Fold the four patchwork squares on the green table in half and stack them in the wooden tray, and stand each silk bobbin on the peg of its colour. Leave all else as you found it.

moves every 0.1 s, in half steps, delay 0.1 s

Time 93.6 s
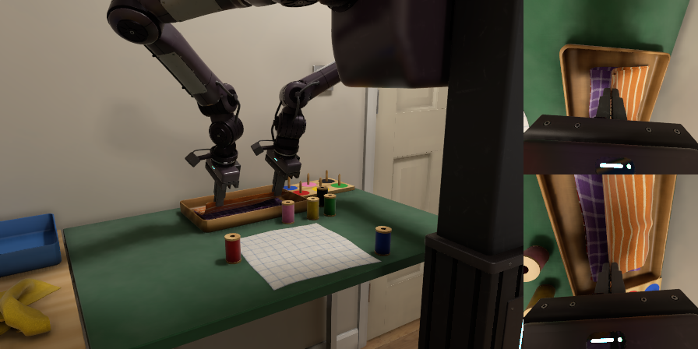C515 R509586529482594530453465581002e585482520 L470586506483594530453466581002e449473436

R511508487 L507506486e500502500
L504502493
hold
hold
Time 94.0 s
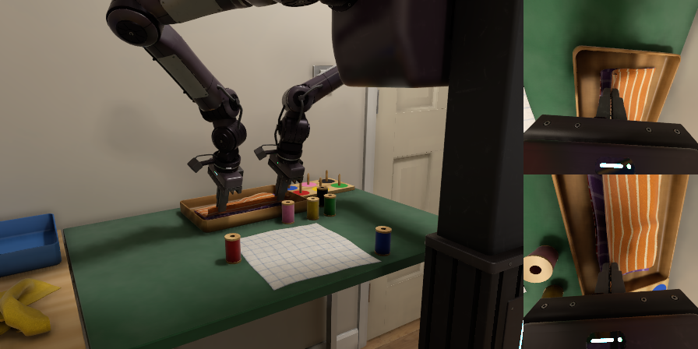C515 R510587527482594530453465581002e585483520 L471588504483594530453466581002e449473436

hold
hold
R504498500500500500540 L501498498502500501540
R504498500500500500540 L501498498502500501540
R503498499501500498540 L501498498500500500540
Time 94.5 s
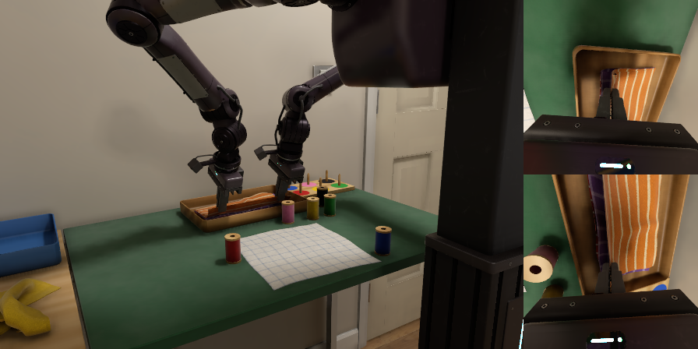C515 R511588527482594530453466581002e586483520 L471588504483594530453465581006e448473436

R502498501501500498540 L500498500500500500537
R501498498500500500536 L502496501
hold
hold
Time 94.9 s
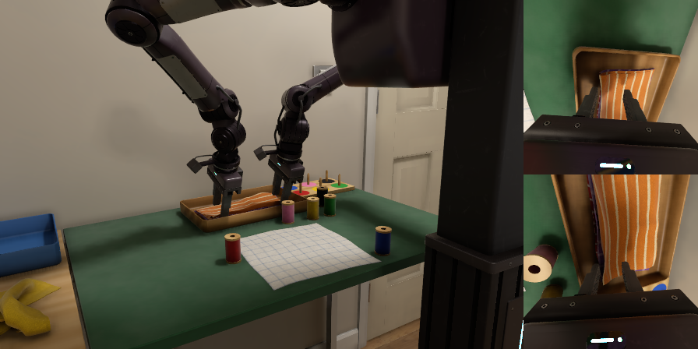C515 R511588527483594530453466581042e585483520 L471588504483594530453465581043e448473435

hold
hold
hold
R503488495 L504488496
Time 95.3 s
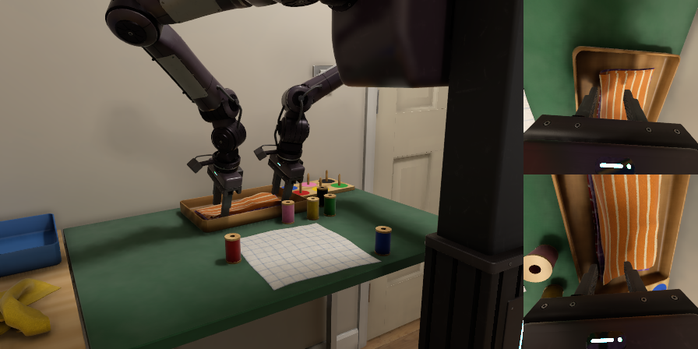C515 R511588527483594530453466581043e585483520 L471588504483594530453465581043e448473435

R505472489500502500500 L507472490499500502500
R508454484 L510452485
R512438479 L512436481
R516434472496502498500 L516434472496500498500
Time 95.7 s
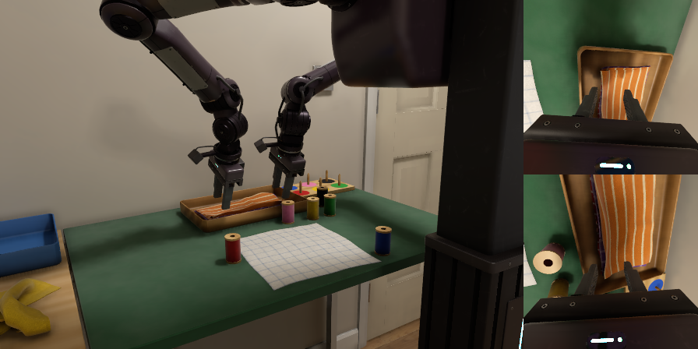C515 R512578524483594530453466581043e587479522 L472578501483594530453465581043e446469431

R523442458492502494500 L522442460493502496500
R529458445490502493500e502480505 L527458451489504495500e491474482
R534474436487504494500 L529476441487504494500e495482484
R535490430486506493500 L532490436486504493500e494490486
